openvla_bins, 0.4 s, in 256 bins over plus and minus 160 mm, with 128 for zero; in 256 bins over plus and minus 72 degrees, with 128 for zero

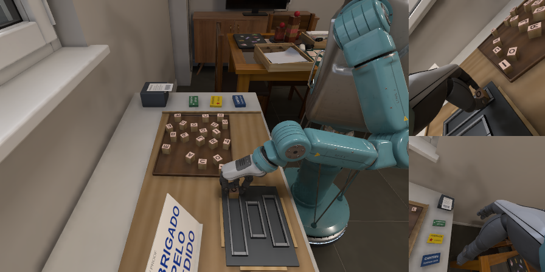R 121 -509 782, 0 77 63, -84 -34 42, 96, tips 15 -12 123, 21 106 124, 4 106 125. L 81 150 609, 0 77 64, 100 0 -1, 12, tips 15 -28 124, 15 -64 125, 7 -45 63. Base. Camera 555, -1 -77 -64

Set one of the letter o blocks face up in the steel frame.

128 128 128 128 128 128 255 128 128 128 128 128 128 128 128 128 128 131 132 128 128 128 0 128 128 128 128 128 128 128 128 128 128 128 128
